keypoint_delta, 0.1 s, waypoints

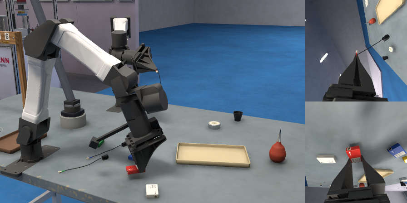R -38 449 863, 34 94 6, -28 4 96, 29. L 4 243 1209, 89 7 -46, 16 89 43, 1. Camera 479, 0 29 96, 100 0 0

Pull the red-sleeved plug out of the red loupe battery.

R501515500499500504501500495 L496503508498501499500509502
